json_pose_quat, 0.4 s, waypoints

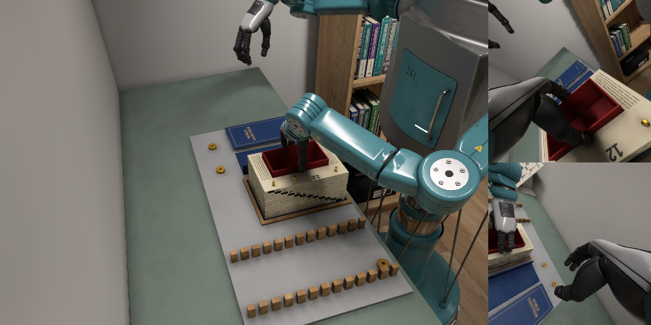R 479 -241 312, 0 0 -100, 91 41 0, 45, tips 15 17 124, 24 77 126, 6 77 126. L 449 -18 127, -3 -2 -100, 1 100 -2, 84, tips 15 2 125, 24 -98 127, 7 -95 125. Base. Camera 756 698 748, -18 -75 -64, -96 28 -5
{"right": {"position": [0.479, -0.241, 0.312], "rotation": [0.000, -0.542, -0.841, -0.001], "gripper": 0.045, "thumb": [0.015, 0.017, 0.124], "index": [0.024, 0.077, 0.126], "middle": [0.006, 0.077, 0.126]}, "left": {"position": [0.449, -0.018, 0.127], "rotation": [0.015, -0.004, -1.000, 0.008], "gripper": 0.084, "thumb": [0.015, 0.002, 0.125], "index": [0.024, -0.098, 0.127], "middle": [0.007, -0.095, 0.125]}, "base": [0.000, 0.000, 0.000]}

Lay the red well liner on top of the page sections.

{"right": {"position": [0.479, -0.240, 0.312], "rotation": [-0.001, -0.537, -0.843, -0.001], "index": [0.024, 0.077, 0.125]}, "left": {"position": [0.449, -0.018, 0.126], "thumb": [0.015, 0.003, 0.125], "index": [0.024, -0.099, 0.127], "middle": [0.007, -0.096, 0.125]}, "base": [0.000, 0.000, 0.001]}
